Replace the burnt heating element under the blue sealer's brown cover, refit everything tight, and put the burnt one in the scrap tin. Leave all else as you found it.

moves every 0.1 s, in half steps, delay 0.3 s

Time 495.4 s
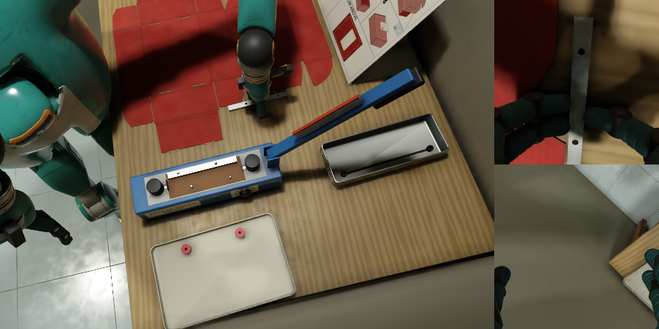C569 R410636264476587458552548570126t500425646i512574647m488574647e361575249 L496708370499600508525508404011t500515629i512487631m488488631e495603424

Li500506498m500505498
hold
Lt500493497m500506498
hold
hold
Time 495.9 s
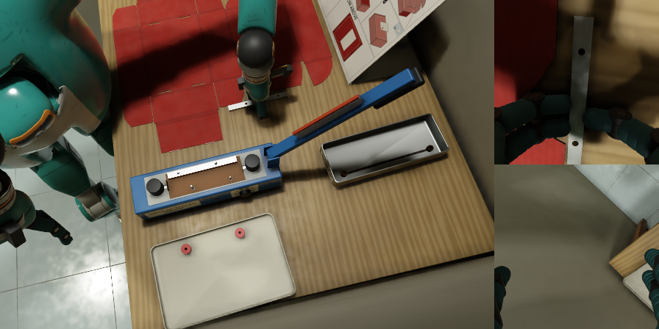C569 R410636264476587458552548570126t500425646i512574647m488574647e361575249 L496708370499600508525508404009t500514628i512488630m488488630e496603424

L500498500
L500496500
L500492500
L500488500
L500476500
L500464500
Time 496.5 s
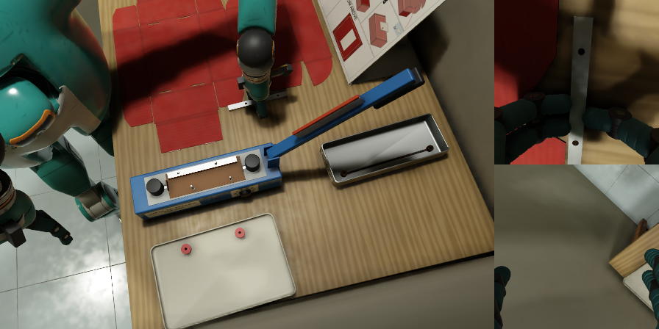C569 R410636264476587458552548570126t500425646i512574647m488574647e361575249 L496707370498600508525508404008t500513629i512488630m488488630e495602424

L500444500
L500426500
L490414491
L479410477
L460432454500500502500
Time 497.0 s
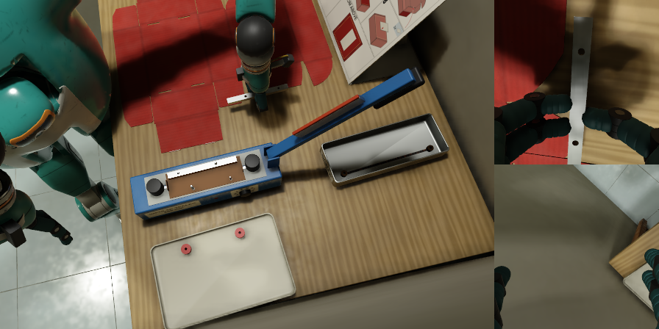C569 R410636264476587458552548570126t500425646i512574647m488574647e361575249 L496697370499600508525508404008t500513629i512488630m488488630e493595424

L443468433
L432492419
L430498415
L436500413e550614415
L441500409
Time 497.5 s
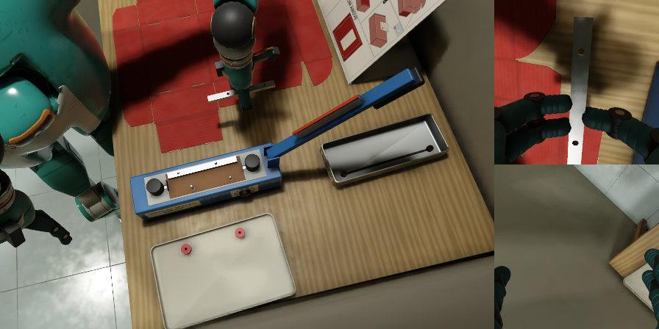C569 R410636264476587458552548570126t500425646i512574647m488574647e361575249 L484680356498600508525508404008t500513629i512488630m488488630e496597421

L455500404498502500500
L471502405
L484500411
L490500420
L493502432
